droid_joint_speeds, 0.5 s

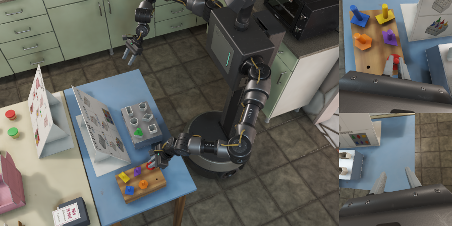R joints 96 54 -100 118 -58 -25 -48, 579 -292 186, 56 17 -81, 28 -96 0, 52. L joints 74 53 -86 93 -47 -20 -78, 649 353 91, 55 -16 -82, -29 -96 0, 13. Torso joints 745. Camera 819 1014 1501, -21 -53 -82, -94 35 2

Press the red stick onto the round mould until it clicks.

[0.00, 0.00, 0.00, 0.00, 0.01, 0.00, 0.00, 0.53, 0.18, 0.03, 0.07, 0.10, -0.26, 0.05, 0.15, 0.94, 0.002]
